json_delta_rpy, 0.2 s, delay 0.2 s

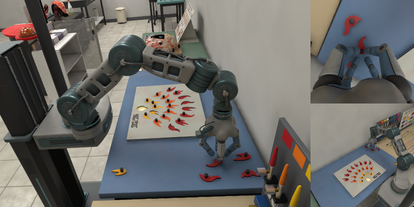R 612 -224 44, -1 1 -100, 13 99 1, 25, tips 0 -22 158, 22 0 157, 0 22 157, -22 0 158. Base. Camera 459 -831 642, -7 84 -53, 100 2 -9

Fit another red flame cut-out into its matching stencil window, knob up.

{}
